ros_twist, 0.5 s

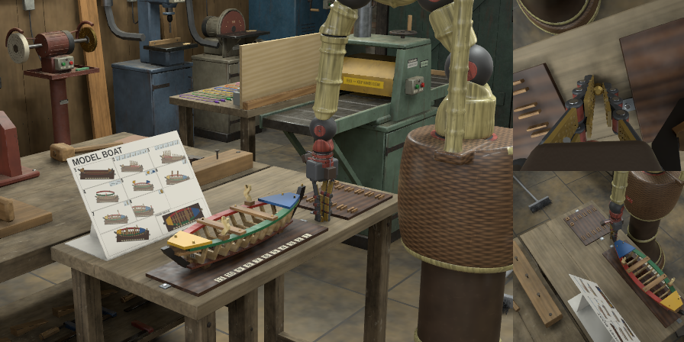R 419 140 14, 0 0 -100, 24 97 0, 12. Camera -837 1945 828, 62 -73 -29, -77 -64 0

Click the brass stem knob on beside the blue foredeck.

twist: {linear: {x: 0.007, y: 0.008, z: 0.152}, angular: {x: 0.00, y: 0.00, z: 0.00}}
gripper: {position: 0.007}
